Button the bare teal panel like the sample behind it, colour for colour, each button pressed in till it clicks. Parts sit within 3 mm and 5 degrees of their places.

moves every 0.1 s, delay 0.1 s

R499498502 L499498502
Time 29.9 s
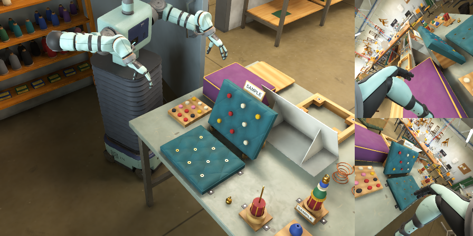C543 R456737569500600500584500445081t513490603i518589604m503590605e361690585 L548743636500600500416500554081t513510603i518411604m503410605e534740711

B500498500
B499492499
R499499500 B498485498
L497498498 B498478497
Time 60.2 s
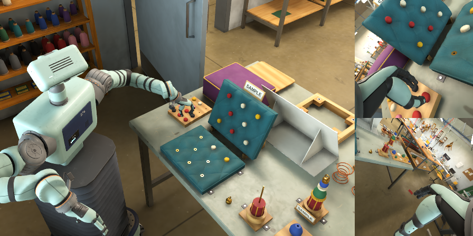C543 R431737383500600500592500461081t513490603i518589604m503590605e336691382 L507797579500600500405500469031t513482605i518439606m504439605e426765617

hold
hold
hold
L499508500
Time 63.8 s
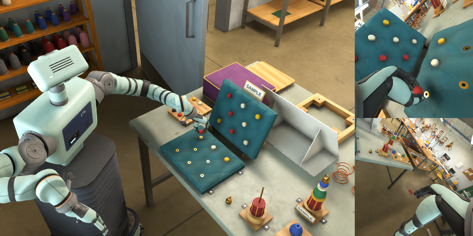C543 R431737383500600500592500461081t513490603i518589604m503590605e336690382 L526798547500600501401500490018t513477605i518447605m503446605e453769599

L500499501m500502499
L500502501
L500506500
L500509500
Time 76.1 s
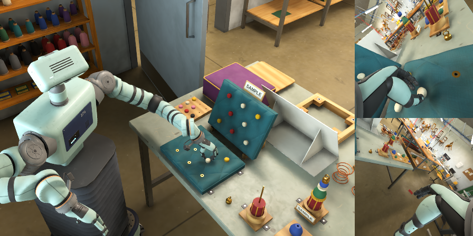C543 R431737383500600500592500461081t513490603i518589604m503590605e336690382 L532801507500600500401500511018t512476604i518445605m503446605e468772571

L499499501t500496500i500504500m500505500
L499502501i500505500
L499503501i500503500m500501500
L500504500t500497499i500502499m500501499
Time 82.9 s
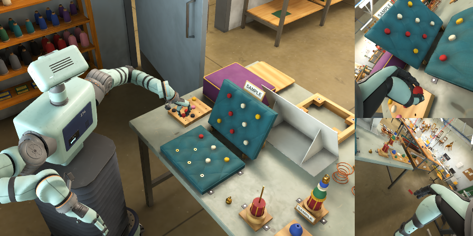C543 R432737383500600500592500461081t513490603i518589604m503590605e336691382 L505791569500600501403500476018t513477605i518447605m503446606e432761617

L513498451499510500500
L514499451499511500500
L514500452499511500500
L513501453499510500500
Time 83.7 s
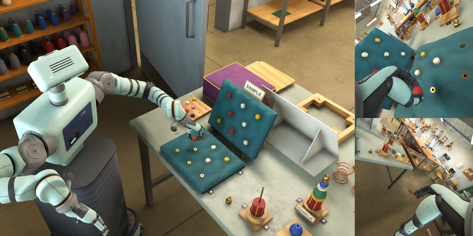C543 R431737383500600500592500461081t513490603i518589604m503590605e336690382 L517794529499600501400499503018t513477604i518447605m504446605e458769593

L500507497t500491498m500503499
Lt500493499i500504499
hold
hold
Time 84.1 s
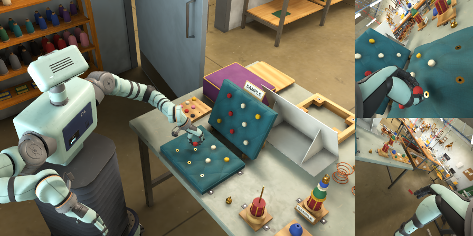C543 R431737383500600500592500461081t513490603i518589604m503590605e336690382 L518798527499600500400499503018t513477604i518447605m504446605e458771590

Lt501492498
L499499501
L499503500
L500508500
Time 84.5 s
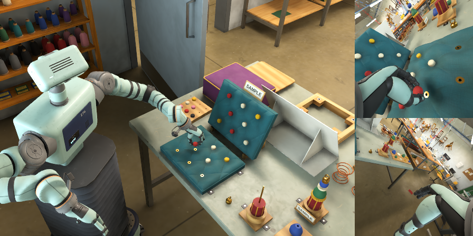C543 R431737383500600500592500461081t513490603i518589604m503590605e336690382 L518798527500600500400500503018t513477605i518447605m504446605e458771590

L500510500
L499510500
L499509501
L499507501t500494499i499503499m500502499
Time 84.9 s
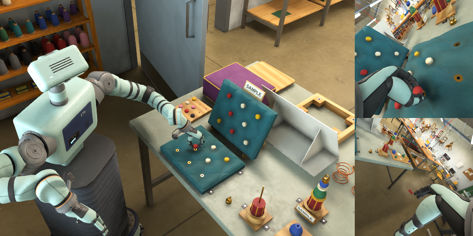C543 R431737383500600500592500461081t513490603i518589604m503590605e336690382 L518802526500600500400500503018t513477605i518447605m504446605e457773590

Lt500498500i500501500m500501500
Lt500501500i500499500m500499500
L500497500t500501500i500499500m500499500
L500496500t500502500i500498500m500498500
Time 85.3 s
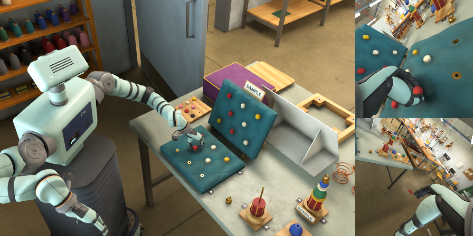C543 R431737383500600500592500461081t513490603i518589604m503590605e336690382 L518804526500600500400500503019t513478605i518446606m504446606e456774590

L499494501t500502500i500497500m500497500
L499491502t500495500i500504500m500504500
L499490502t500493500i500506500m500506500
L499492501t500493500
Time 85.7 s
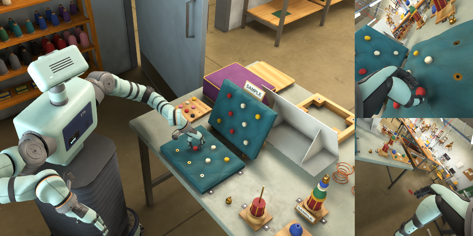C543 R431737383500600500592500461081t513490603i518589604m503590605e336690382 L518802527500600500400500503022t513479605i518444606m503444606e457773590

Lt500493500i500505500m500505500
Lt500495499i499503499m500502499
L499501501t501492497i499506498m500504498
L499503501t500499500i500501500m500502500
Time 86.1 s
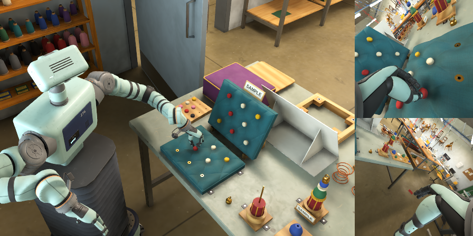C543 R431737383500600500592500461081t513490603i518589604m503590605e336690382 L518800527500600500400500503008t513471605i518451606m503450606e457772590

L499504500
L499505500m500500501
L499507501
L499509502
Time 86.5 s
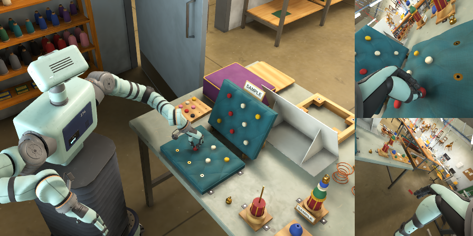C543 R431737383500600500592500461081t513490603i518589604m503590605e336690382 L518802527500600500400500503004t513469605i518452605m504453605e456773590

L499513502
L499515502m500498502
L498516502500500501500t500499499
hold
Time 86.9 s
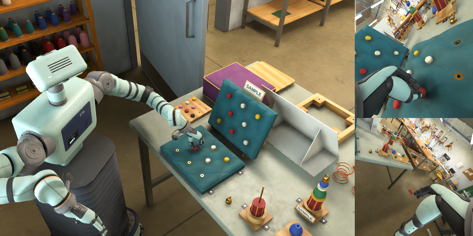C543 R431737382500600501592500461081t513490603i518589604m503590605e336691382 L518803527501600500400501503004t513470605i518452605m504454603e456773590

hold
Lt500498500
L498513502t500502500i499496500m500492504
L499502502t500509500i499489499m500485504
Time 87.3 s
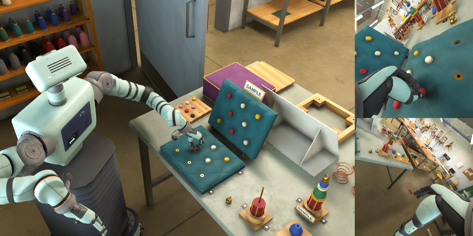C543 R431737383500600501592500461081t513490603i518589604m503590605e336691382 L518803527502600500400502503005t513470604i518452606m504454603e456774590

L499489504t500515500i499484499m500479504
L499477513500497501500t500514500m499478503
L497470524500494500500t500506500i500495500m500494499
L494477537500492499500t500501500i501501501m500503499
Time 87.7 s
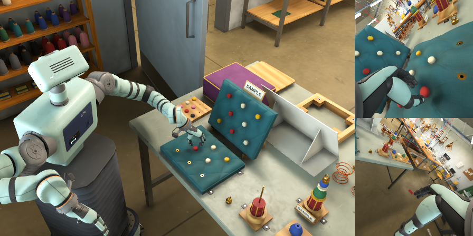C543 R432737383500600500592500461081t513490603i518589604m503590605e336691382 L518801528500600500400500502029t513480604i517440605m504438607e457772592

L494489548500490500500t500499500m500506499
L495496553500490500500
L496498553500490500500
L496499553500489500500
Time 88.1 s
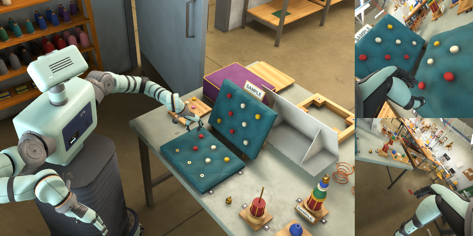C543 R431737383500600500592500461081t513490603i518589604m503590605e336690382 L516793549500600500401500488032t513483604i518439606m503438606e449766605

L495499553501489500500
L494499553501490500500e473491520
L495499553501490500500
L495499553501490500500
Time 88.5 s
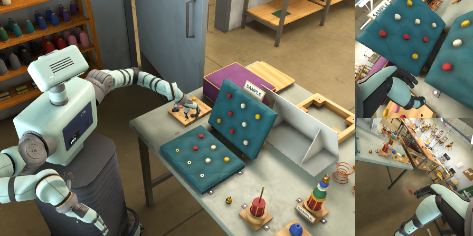C543 R432737383500600500592500461081t513490603i518589604m503590605e336691382 L514793569500600500404500474032t513483604i518439606m503438605e436761616

L495499553501490500500
L495500553501489500500
L495502552500490500500
L495505548500493500500
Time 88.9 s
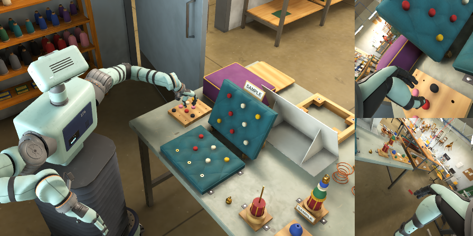C543 R431737383500600500592500461081t513490603i518589604m503590605e336691382 L512793596500600500410500457032t513483604i518439606m503438605e425757621

L495507542501495500500
L497511529
L498513516
L498508507
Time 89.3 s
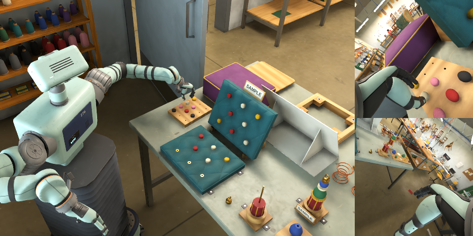C543 R431737383500600500592500461081t513490603i518589604m503590605e336691382 L510797614500600500413500450032t513483604i518439606m503438605e418758623

hold
hold
hold
L499506499
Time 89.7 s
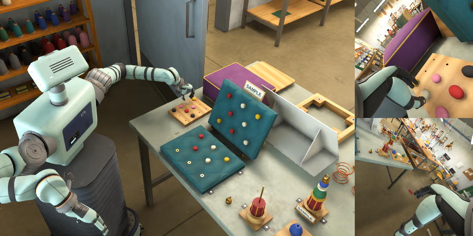C543 R432737383500600500592500461081t513490603i518589604m503590605e336691382 L510799615500600500413500450032t513483604i518439606m503438605e417759622

L499515499
L499516499
L499512499t500498500i500504500m500503500
L499507500t500493500i500506500m500505500
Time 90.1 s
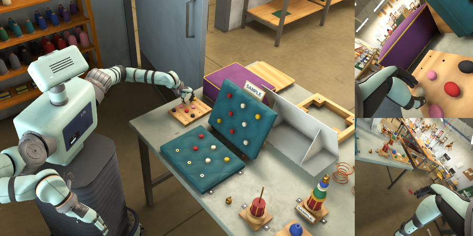C543 R432737383500600500592500461081t513490603i518589604m503590605e336691382 L510804615500600500413500450032t513483604i518439606m503438605e417761621

L499503500t500490500i500506500m500505500
Lt500496500i500506500m500505500
Lt500496500m500505500
Lt500499499i500504499m500501499
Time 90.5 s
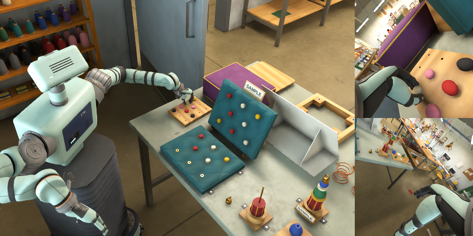C543 R431737383500600500592500461081t513490603i518589604m503590605e336691382 L510807615500600500413500450020t513476605i518444606m503443606e417762620

Lt501493498i499505498m500501499
Lt501490497i499507497m500502498
Li499506498m500502499
Li500507498m500503499
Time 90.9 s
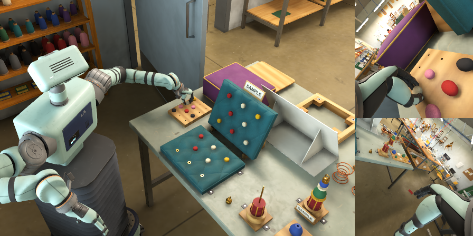C543 R432737383500600500592500461081t513490603i518589604m503590605e336691382 L510807615500600500413500450019t513476604i518446605m503444605e417763620

L499495501t501492498i500506499
L499490501t500494499i500505499m500502500
L499485500
L499481499
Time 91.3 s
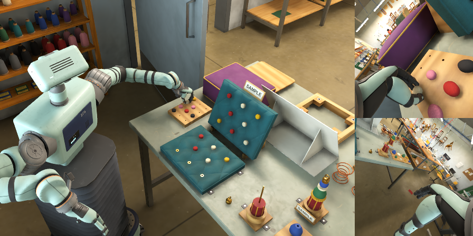C543 R432737383500600500592500461081t513490603i518589604m503590605e336691382 L510804615500600500413500450018t513476604i518446605m503445605e417762621

L499475494500501500500
L500471487500503500500
L502476473500505500500
L504484460500508500500
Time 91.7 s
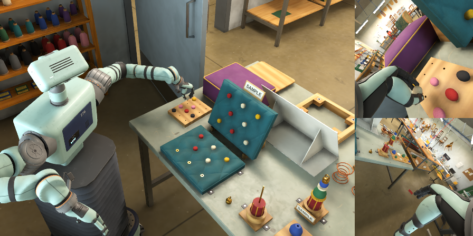C543 R431737383500600500592500461081t513490603i518589604m503590605e336691382 L511794611500600500412500453018t512476604i518446605m503445605e418757623

L504491452500509500500
L504495448499510500500t501492498
L505497447499510500500t501491498i500506498
L505499448500510500500m501503499e527506487
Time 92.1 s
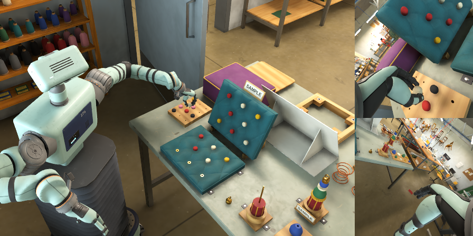C543 R432737383500600500592500461081t513490603i518589604m503590605e336691382 L513791589500600500406500466018t513476604i518446605m503445605e427756622

L504499448500510500500e528509484
L504498447499510500500
L504499447499510500500
L505499447499510500500
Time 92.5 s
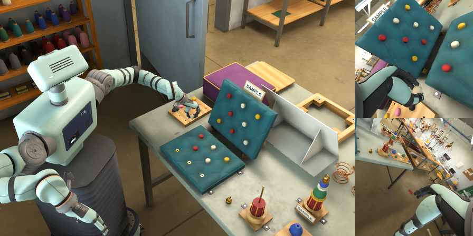C543 R431737383500600500592500461081t513490603i518589604m503590605e336691382 L515791566500600501402500480018t513476604i518446605m504444605e439759615

L505498447499511500500
L505498447499511500500
L504498447499510500500
L504498447499510500500
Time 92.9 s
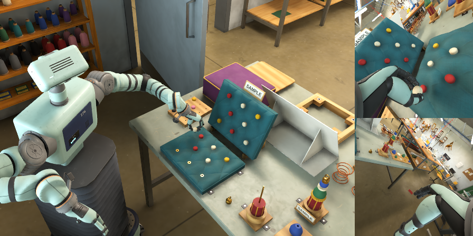C543 R431737383500600500592500461081t513490603i518589604m503590605e336691382 L518791545500600501400500494018t513476604i518446605m504444605e453763604

L504499447499510500500
L505499448499510500500
L505498448499510500500
L504498447499510500500
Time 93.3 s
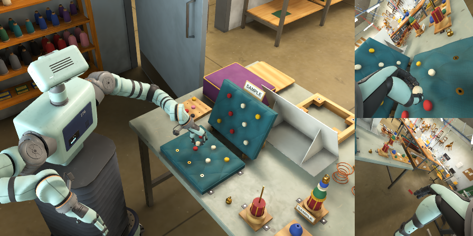C543 R431737383500600500592500461081t513490603i518589604m503590605e336691382 L520791521500600501400500509018t513476604i518446605m504444605e464768587

L504499448499509500500
L504501449499507499500
L504505455
L503508464
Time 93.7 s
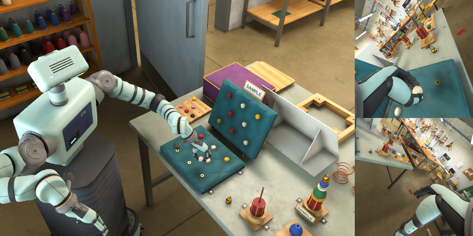C543 R431737383500600500592500461081t513490603i518589604m503590605e336690382 L523792495500600501403500523018t513476604i518446605m504444605e471769569

L501511478
L501512491
L500508498t502492498i499505499
Lt501494498i499504499m500502499
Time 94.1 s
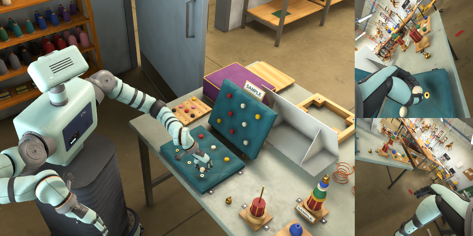C543 R431737382500600500592500461081t513490603i518589604m503590605e336690382 L524797486500600500403500523018t513476604i518446605m504445605e472770559

L499499501500500500500
hold
hold
hold
L500498502
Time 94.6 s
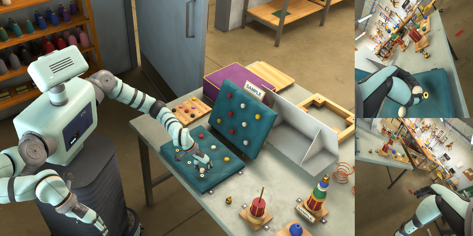C543 R431737383500600500592500461081t513490603i518589604m503590605e336690382 L524798486500600500403500523018t513476604i518446605m504445605e472770558

L500498503
L500498503
hold
hold
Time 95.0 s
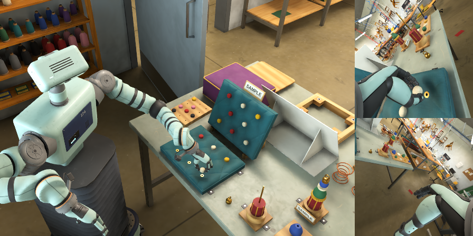C543 R431737383500600500592500461081t513490603i518589604m503590605e336690382 L524797487500600500403500523018t513476604i518446605m504445605e472770559

L500504501
L500509500
L499510500
L499510501
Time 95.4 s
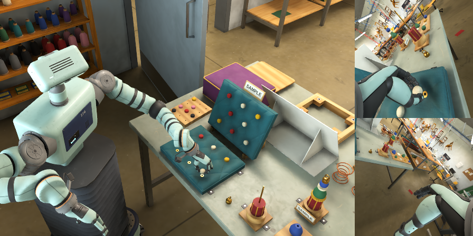C543 R431737383500600500592500461081t513490603i518589604m503590605e336690382 L524800486500600500403500523018t513476604i518446605m504445605e471771559

L499509501
L499506501t500495499i500503499
L499502501t500498500i500501500m500501500
Lt500501500i500499500m500499500
